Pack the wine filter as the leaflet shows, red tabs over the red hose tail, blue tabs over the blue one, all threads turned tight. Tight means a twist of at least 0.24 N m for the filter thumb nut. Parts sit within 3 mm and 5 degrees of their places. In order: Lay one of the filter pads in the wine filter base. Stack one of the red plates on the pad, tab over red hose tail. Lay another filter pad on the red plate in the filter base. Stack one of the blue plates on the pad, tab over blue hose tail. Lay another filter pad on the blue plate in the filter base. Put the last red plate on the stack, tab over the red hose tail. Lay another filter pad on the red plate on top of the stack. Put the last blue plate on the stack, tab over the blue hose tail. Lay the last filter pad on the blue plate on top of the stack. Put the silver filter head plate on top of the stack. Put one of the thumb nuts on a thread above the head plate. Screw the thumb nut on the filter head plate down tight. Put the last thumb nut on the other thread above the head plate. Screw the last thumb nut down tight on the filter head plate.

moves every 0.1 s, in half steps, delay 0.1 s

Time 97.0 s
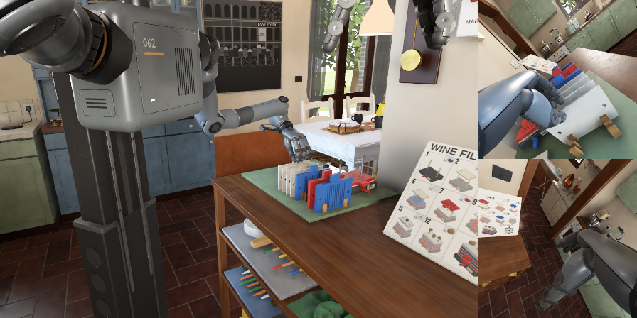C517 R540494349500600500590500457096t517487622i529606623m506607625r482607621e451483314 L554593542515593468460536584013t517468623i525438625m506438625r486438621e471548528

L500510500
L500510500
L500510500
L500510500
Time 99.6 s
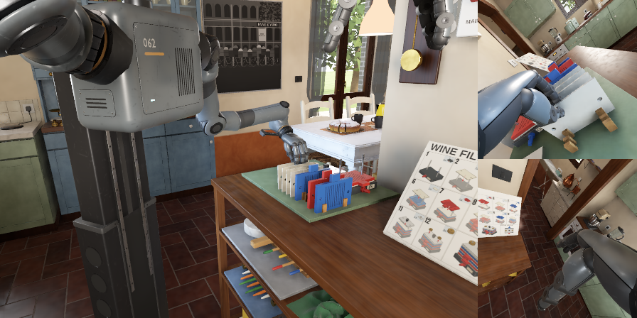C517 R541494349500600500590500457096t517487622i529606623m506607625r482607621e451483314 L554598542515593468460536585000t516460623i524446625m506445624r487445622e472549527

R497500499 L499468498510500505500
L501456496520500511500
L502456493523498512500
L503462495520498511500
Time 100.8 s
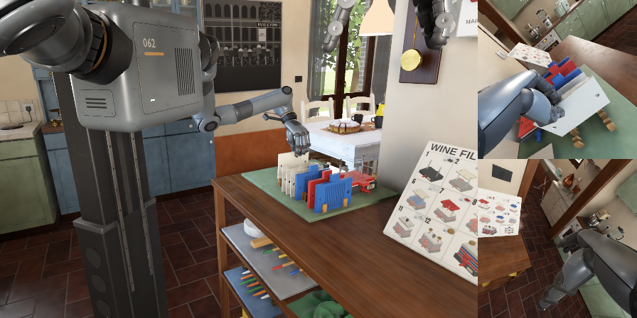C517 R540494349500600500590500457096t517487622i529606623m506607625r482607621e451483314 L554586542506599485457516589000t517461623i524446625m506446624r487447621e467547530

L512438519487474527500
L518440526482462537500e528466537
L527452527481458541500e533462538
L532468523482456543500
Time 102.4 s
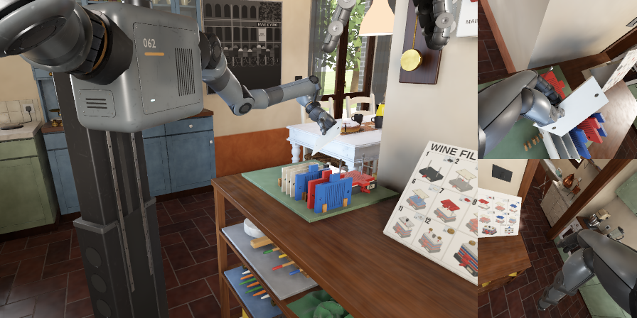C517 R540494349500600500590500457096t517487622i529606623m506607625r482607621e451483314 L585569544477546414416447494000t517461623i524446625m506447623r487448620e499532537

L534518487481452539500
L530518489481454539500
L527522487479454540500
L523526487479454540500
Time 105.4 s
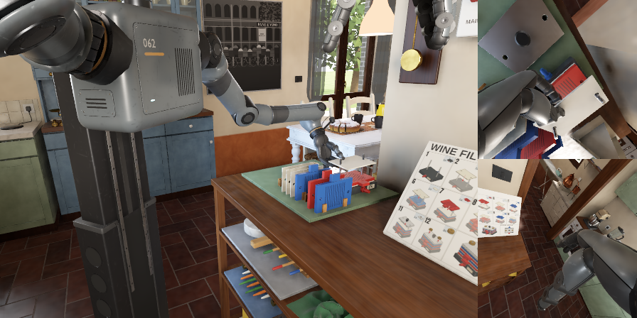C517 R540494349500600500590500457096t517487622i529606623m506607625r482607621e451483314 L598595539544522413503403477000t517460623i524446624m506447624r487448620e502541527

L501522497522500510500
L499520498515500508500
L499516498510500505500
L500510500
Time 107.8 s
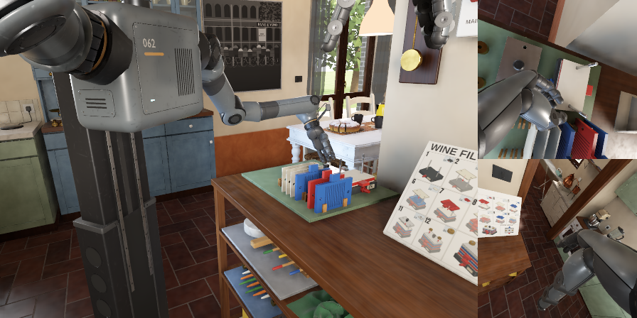C517 R540494349500600500590500457096t517487622i529606623m506607625r482607621e451483314 L586589541504545411451423459016t517470624i525437624m506437624r486437621e491541532

L473472468513556469500e477494513
L473474468513556469500
L473476467511556469500
L475478466509556470500
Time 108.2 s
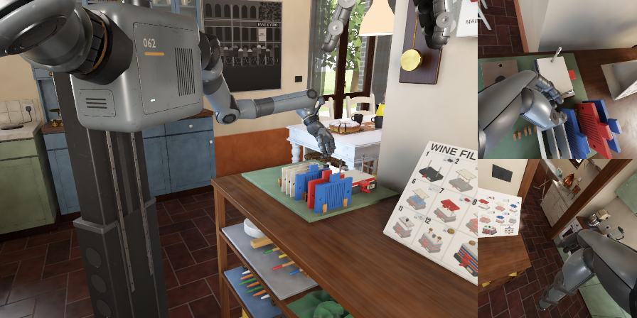C517 R540494349500600500590500457096t517487622i529606623m506607625r482607621e451483314 L580583534480556420421443479016t517470624i525437624m506437624r486436621e486540535

L476482463509556470500
L476486463510558472500
L474488464508558472500
L476490463508558470500
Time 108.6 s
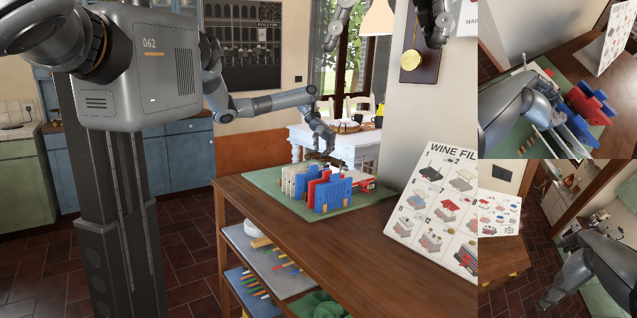C517 R540494349500600500590500457096t517487622i529606623m506607625r482607621e451483314 L574580527463568437408462513016t517470624i525437624m506437624r486436621e484540536

L476492463506556471500
L476496463506558471500
L479500465504558472500
L481504466504558472500
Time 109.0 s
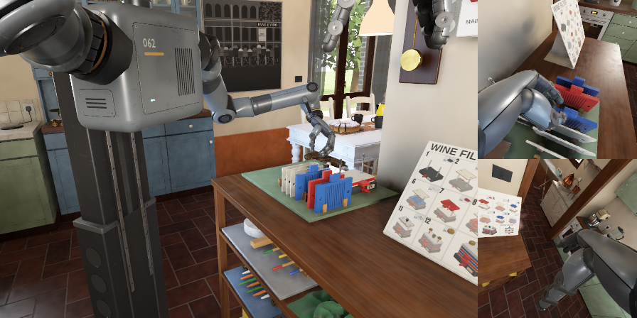C517 R540494349500600500590500457096t517487622i529606623m506607625r482607621e451483314 L568579520457580459416481550016t517470624i525437624m506437624r486436621e483540536

L482508468503556470500
L483512474501556470500
L485514479501554470500
L491512486501542477500
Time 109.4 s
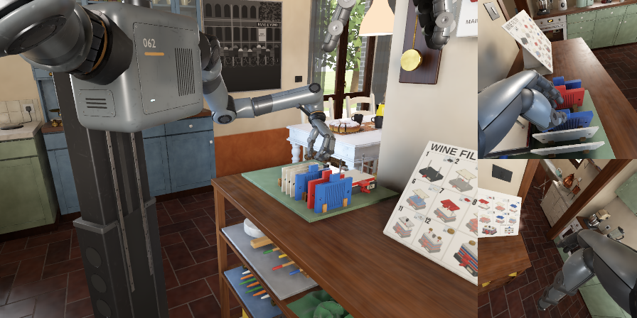C517 R540494349500600500590500457096t517487622i529606623m506607625r482607621e451483314 L565581514462590478442495581016t517470624i525437624m506437624r486436621e483540536

L495508491501528483500
L499504496501514491500
hold
hold
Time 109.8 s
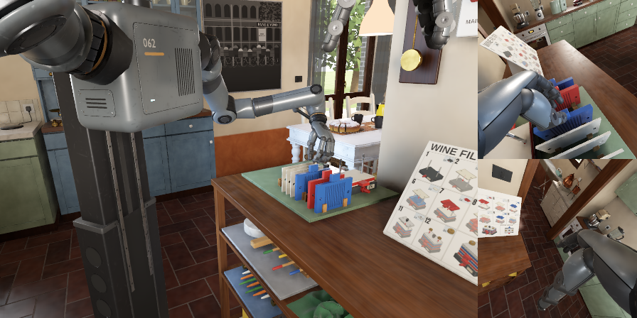C517 R540494349500600500590500457096t517487622i529606623m506607625r482607621e451483314 L564583513469594485457500590016t517470624i525437624m506437624r486436621e484540535

L500500500500500500500
L502504499
L502508499500502500500
L502510499
L502510499
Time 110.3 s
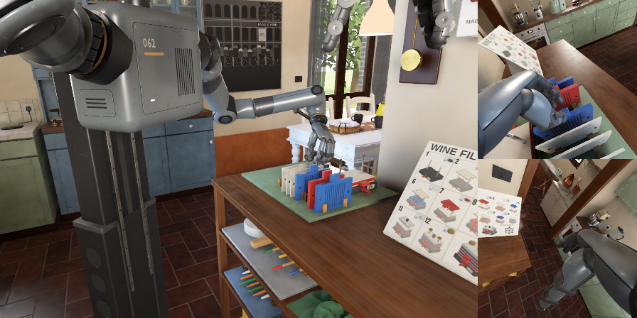C517 R540494349500600500590500457096t517487622i529606623m506607625r482607621e451483314 L564584513469594486458500591016t517470624i525437624m506436624r486436621e484540535

L500512500
L498512501
L498510501
L500510500
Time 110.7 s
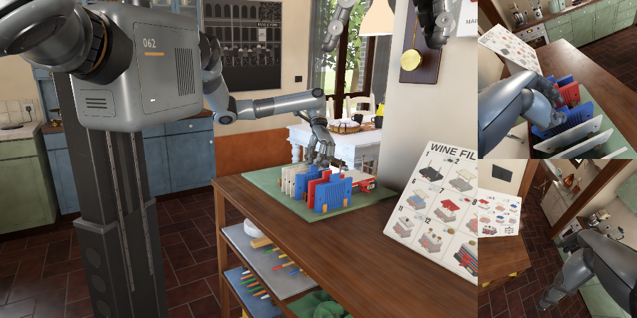C517 R540494349500600500590500457096t517487622i529606623m506607625r482607621e451483314 L564587513469594486458500591016t517470624i525437624m506437624r486436621e485541535

L500512500
L500512500
L500510500
L500510500
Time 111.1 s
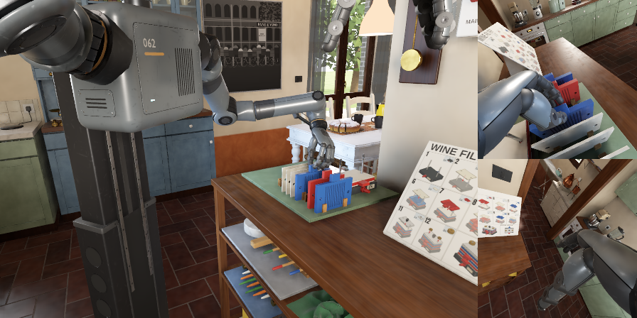C517 R540494349500600500590500457096t517487622i529606623m506607625r482607621e451483314 L565589513469594486458500591016t517470624i525437624m506437624r486436621e485541534

hold
L500502500
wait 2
Lt500494500i500504500m500504500r500504500
hold
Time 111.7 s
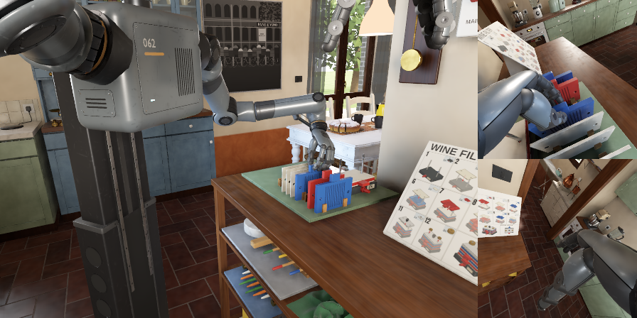C517 R540494349500600500590500457096t517487622i529606623m506607625r482607621e451483314 L565590513469594486458500591016t517470624i525437624m506437624r486437621e485542534

Lt500494500i500505500m500504500r500504500
Lt500499500i500505500m500505500r500504500
Lt501492497i500504498m500502499r500505500
Lt502478491i499510495m500505497
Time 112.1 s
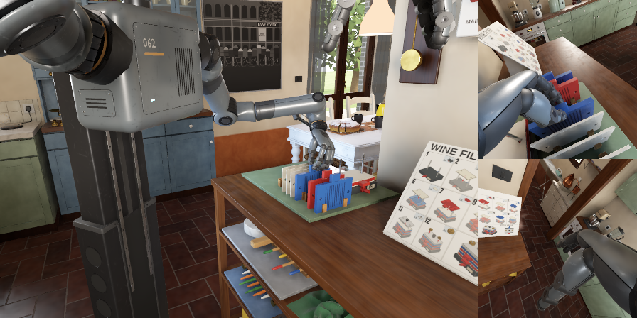C517 R540494349500600500590500457096t517487622i529606623m506607625r482607621e451483314 L565590513469594486458500591009t517467624i525441625m506441625r486442621e485542534

Lt505465483i499516492m500507495
Lt505465482i498519492m500510495r500504498
Lt505467483r500506498
hold
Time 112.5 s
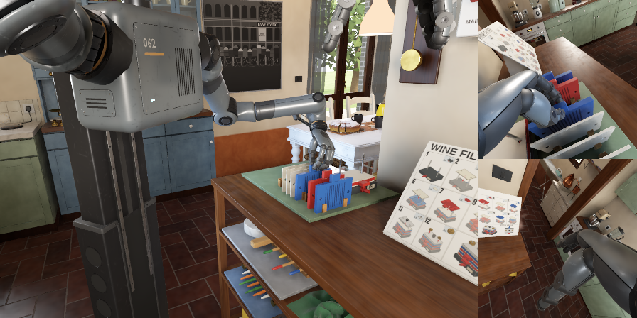C517 R540494349500600500590500457096t517487622i529606623m506607625r482607621e451483314 L565591513469594486458500591006t517463623i525440624m506440624r487444621e485542534

L500500500
hold
L498490501
L498472501
L501450502499498503500
L501430502496492508500
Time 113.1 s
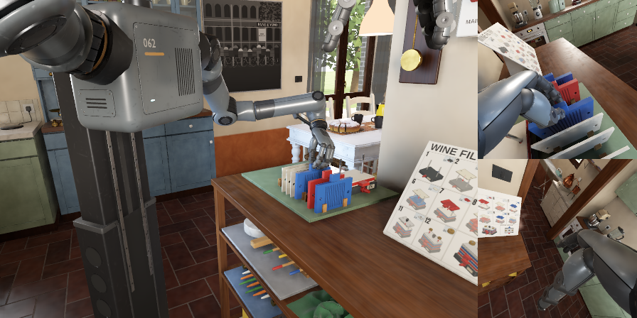C517 R541494349500600500590500457096t517487622i529606623m506607625r482607621e451483314 L565588512469594485458500591006t517463623i525440624m506440624r487444621e485541534

L503424501493480517500t505468484r501507497
L504432501484468530500
L509444501478458538500
L514458504477454541500
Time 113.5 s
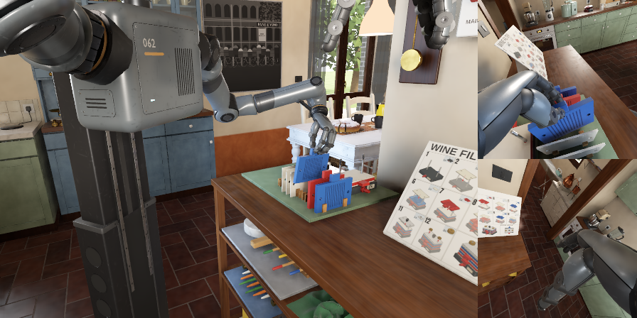C517 R540494349500600500590500457096t517487622i529606623m506607625r482607621e451483314 L565573512460588474446500584006t517462623i525440625m506440624r487445621e486539536

L516468505475454539500i498521491r500505498
L516476510475454539500
L519484513475454541500
L522492518476456543500
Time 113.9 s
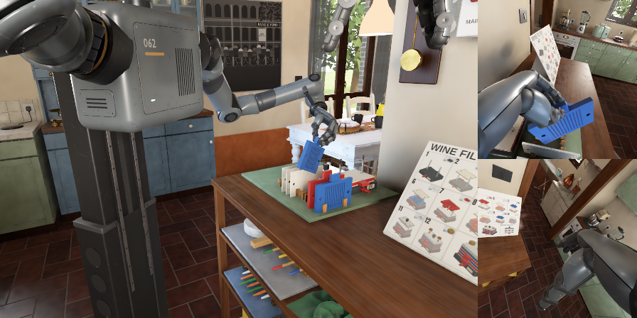C517 R541494349500600500590500457096t517487622i529606623m506607625r482607621e451483314 L568565513451567444421493561006t517462623i525440625m506440624r487445621e487539535

L524498522474456544500
L527502527475456541500
L529508533478456543500
L533512538476456545500
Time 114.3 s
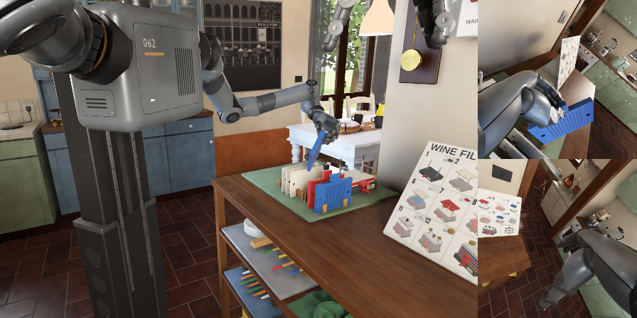C517 R540494349500600500590500457096t517487622i529606623m506607625r482607621e451483314 L573563517457538418410475536006t517462623i525440625m506440624r487445621e489540535

L532516542476456545500
L533518544478456544500
L533522546480456544500
L534524548480458544500
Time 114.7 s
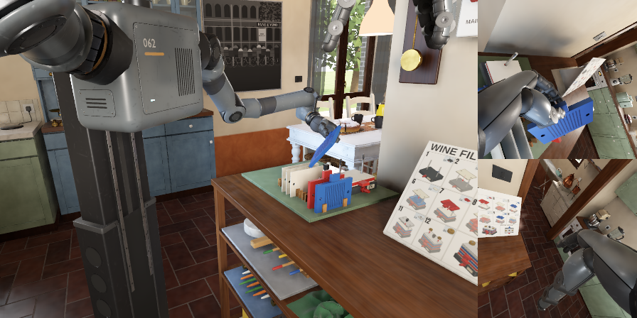C517 R540494349500600500590500457096t517487622i529606623m506607625r482607621e451483314 L581566525478511403415449513006t517462623i525440625m506440624r487445621e491539534

L534526548481456546500
L531526547481456546500
L526528544481456546500
L525528540481456546500
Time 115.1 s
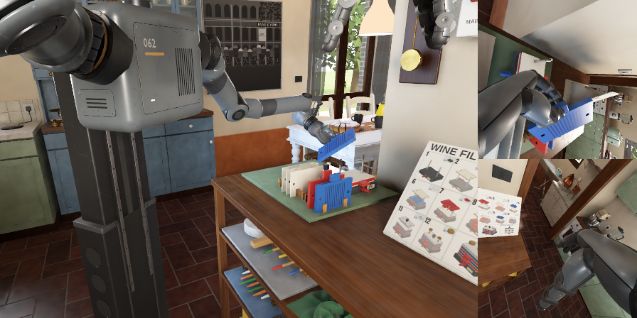C517 R541494349500600500590500457096t517487622i529606623m506607625r482607621e451483314 L590571535510494401436424498006t517462623i525440625m506440624r487445621e493538535

L521528535481456546500
L517528528480454544500
L511528522480454544500
L507526515480456544500t505469485r500506497
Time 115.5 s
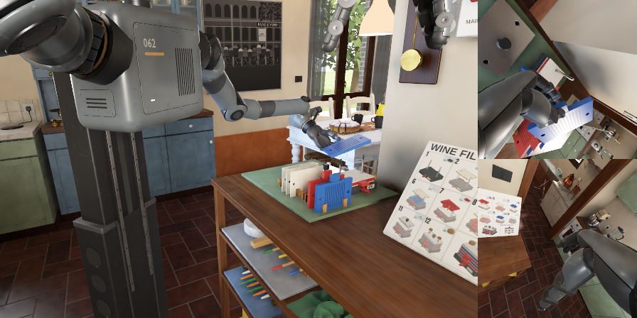C517 R541494349500600500590500457096t517487622i529606623m506607625r482607621e451483314 L596577544545490411466406494006t517462623i525440625m506440624r487445621e491538535

L502520508482462537500
L501516502486470528500e475502506
L501510502491482518500
L500504500496492508500
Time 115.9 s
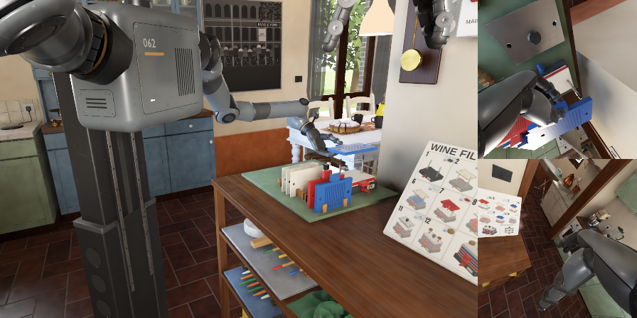C517 R540494349500600500590500457096t517487622i529606623m506607625r482607621e451483314 L598582547570495429494400501006t517463623i525440624m506441624r487445621e485540536

hold
hold
hold
L498502501504498499500
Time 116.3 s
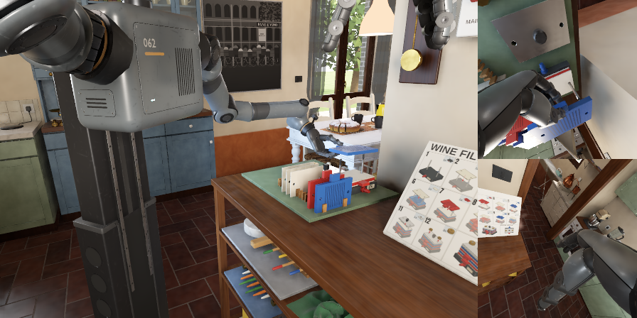C517 R541494349500600500590500457096t517487622i529606623m506607625r482607621e451483314 L598583547573497431497400502006t517463623i525440624m506441624r487445621e484540536

L498506501508496498500
L496510501508496498500
L496512501508496498500
L498514501506496498500
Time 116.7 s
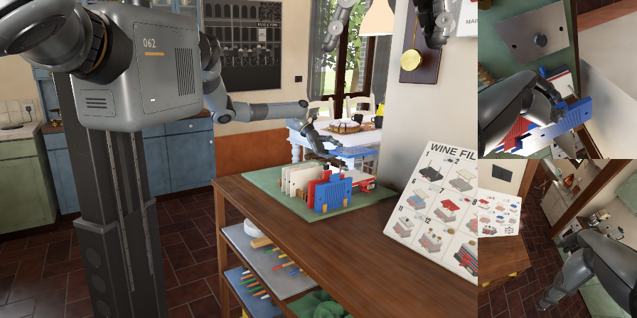C517 R540494349500600500590500457096t517487622i529606623m506607625r482607621e451483314 L598585547574499433496400497006t517463623i525440624m506441624r487446621e482540536

L499514498
L499514498
L500512500
L500506500
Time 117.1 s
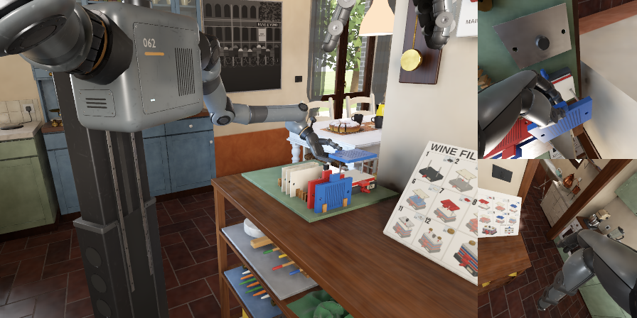C517 R540494349500600500590500457096t517487622i529606623m506607625r482607621e451483314 L598588547575500434496400495006t517463623i525440624m506441624r487446621e481541535

hold
hold
hold
L498518501503500501500t504469485m500509496r500507497
L500538500508500506500
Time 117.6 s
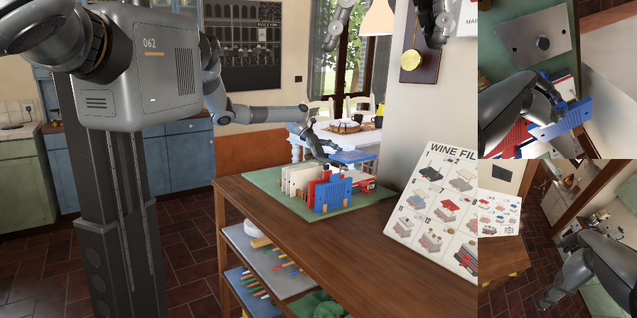C517 R540494349500600500590500457096t517487622i529606623m506607625r482607621e451483314 L598589547575500434496400495006t517463623i525440624m506441624r487446621e482542535

L502548499513500508500
L502546499514500512500
L499538498512498511500
L499524498508498506500
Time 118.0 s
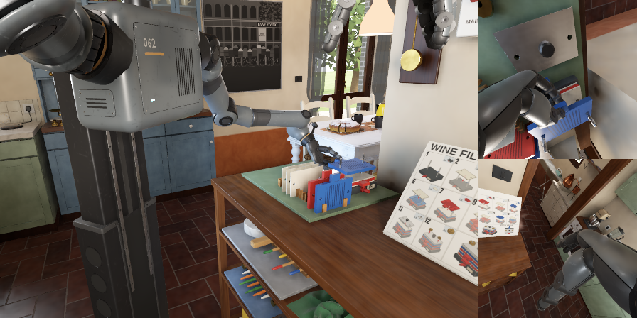C517 R541494349500600500590500457096t517487622i529606623m506607625r482607621e451483314 L598599547575510434502401487006t517463623i525440624m506441624r487446621e484542533

L497512499
hold
hold
hold
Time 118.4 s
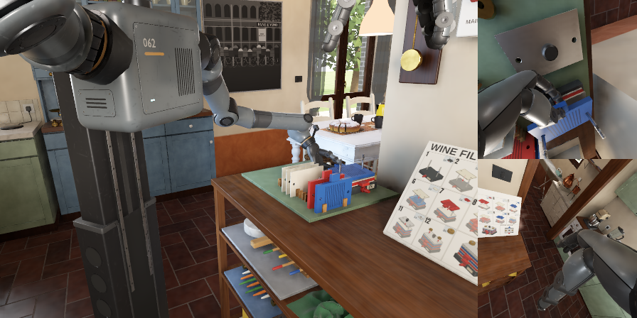C517 R540494349500600500590500457096t517487622i529606623m506607625r482607621e451483314 L598602547575515435505402483006t517463623i525440624m506441624r487446621e485542533

L501496502500500500500t502484494i499511496m500504498r500503498
L499494503t501500500i500501500m500501500r500501500
L495494504t500501500i500499500m500499500r500499500
L492494509t500499500
L486496515t500499500i500499500m500499500r500499500
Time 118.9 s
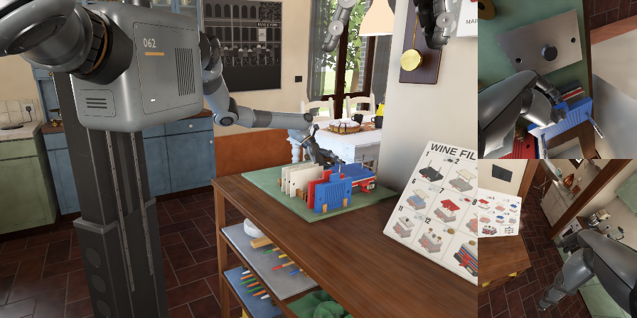C517 R541494349500600500590500457096t517487622i529606623m506607625r482607621e451483314 L598601547575515435505402483009t517466624i525439625m506440624r487446621e485542533

L483498520t500500499i500499500m500499500r500498500
L481496520t500503499i500497499m500497499r500496500
R500500500 L481492520502502499500t500501499i500500499m500499499r500499500
L487490512506508492500i500501500
